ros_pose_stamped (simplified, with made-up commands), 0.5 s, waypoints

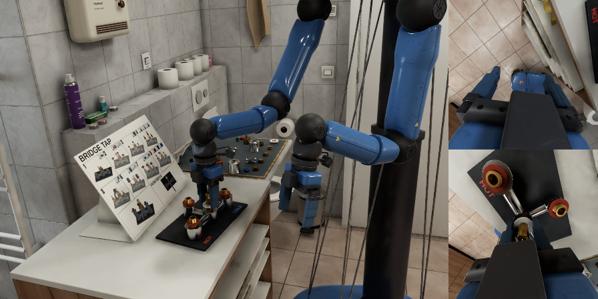R 591 -53 978, 0 0 -100, 32 -95 0, 38. L 464 215 1027, 20 0 -98, 0 -100 0, 94. Base. Camera 1003 980 1564, -39 -85 -36, -90 44 -7
right_pose: {position: {x: 0.5913, y: -0.0535, z: 0.9783}, orientation: {x: -0.986, y: -0.164, z: -0.001, w: 0.001}}
right_gripper: {position: 0.0384}
left_pose: {position: {x: 0.4643, y: 0.2152, z: 1.0271}, orientation: {x: 0.995, y: 0.001, z: 0.100, w: 0.001}}
left_gripper: {position: 0.0940}
base: {forward: 0.0000, left: 0.0000, turn_left: 0.000}

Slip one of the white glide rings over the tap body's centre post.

right_pose: {position: {x: 0.5907, y: -0.0529, z: 0.9620}, orientation: {x: -0.986, y: -0.164, z: -0.003, w: 0.002}}
right_gripper: {position: 0.0336}
left_pose: {position: {x: 0.4642, y: 0.2153, z: 1.0270}, orientation: {x: 0.995, y: 0.001, z: 0.100, w: 0.001}}
base: {forward: 0.0000, left: 0.0001, turn_left: 0.000}
